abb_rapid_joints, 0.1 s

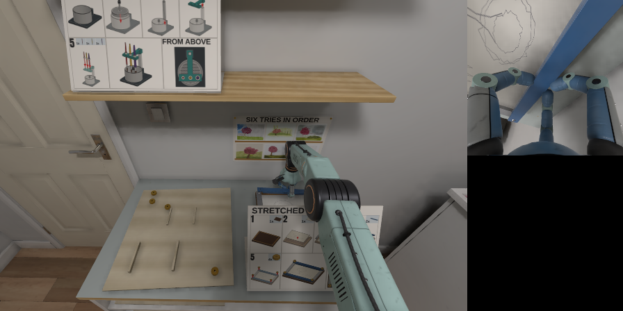R joints 3 73 34 -3 67 -3, 695 -46 39, 1 -5 -100, 100 1 1, 21, tips 0 -25 133, 12 10 130, -10 10 130. Torso joints 307. Base. Camera 56 211 771, 78 1 -63, 1 -100 0
MoveAbsJ [2.8,73.5,34.0,-2.7,66.5,-2.6], vmax, fine, tool0;
g_MoveTo 20.7;
Set_thumb [0.0,-25.3,132.6];
Set_index [11.6,10.2,129.8];
Set_middle [-9.9,10.2,129.8];
Set_torso [306.9];
Set_base [0.0,0.0,0.0];

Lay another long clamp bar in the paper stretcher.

MoveAbsJ [2.6,73.5,34.1,-2.8,66.5,-2.4], vmax, fine, tool0;
g_MoveTo 6.0;
Set_thumb [0.0,-15.0,126.8];
Set_index [10.6,2.6,127.0];
Set_middle [-10.8,3.2,127.6];
Set_base [0.0,0.2,0.0];
